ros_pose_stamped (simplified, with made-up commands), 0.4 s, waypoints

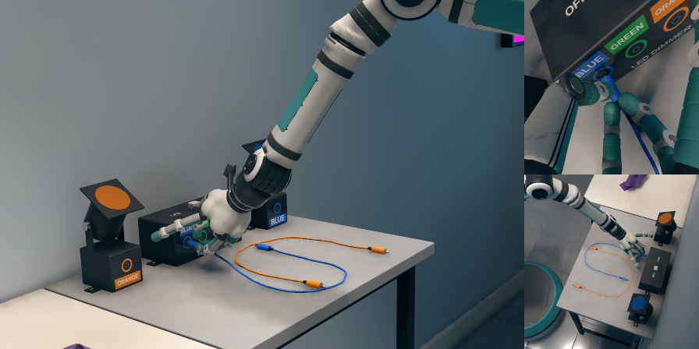R 819 69 909, 72 -24 -66, -62 21 -76, 12, tips 0 -10 144, 99 -32 140, 9 12 147, -9 13 147, -99 -32 140. Base. Camera 81 1408 1399, 40 -89 -23, -92 -40 -3
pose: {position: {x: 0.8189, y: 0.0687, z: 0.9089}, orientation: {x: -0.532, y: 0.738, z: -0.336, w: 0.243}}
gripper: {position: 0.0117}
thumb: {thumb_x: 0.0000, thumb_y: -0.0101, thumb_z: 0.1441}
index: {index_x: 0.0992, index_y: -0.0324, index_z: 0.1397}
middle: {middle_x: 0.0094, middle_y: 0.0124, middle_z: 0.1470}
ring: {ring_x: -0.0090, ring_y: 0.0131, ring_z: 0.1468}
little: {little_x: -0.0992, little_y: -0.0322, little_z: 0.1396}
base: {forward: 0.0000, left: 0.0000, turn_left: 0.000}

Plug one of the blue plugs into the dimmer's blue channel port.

pose: {position: {x: 0.8244, y: 0.0671, z: 0.9117}, orientation: {x: -0.530, y: 0.737, z: -0.340, w: 0.246}}
gripper: {position: 0.0000}
thumb: {thumb_x: 0.0000, thumb_y: -0.0098, thumb_z: 0.1435}
index: {index_x: 0.1004, index_y: -0.0321, index_z: 0.1387}
middle: {middle_x: 0.0059, middle_y: 0.0086, middle_z: 0.1442}
ring: {ring_x: -0.0059, ring_y: 0.0082, ring_z: 0.1443}
little: {little_x: -0.1002, little_y: -0.0322, little_z: 0.1386}
base: {forward: 0.0001, left: 0.0000, turn_left: 0.000}
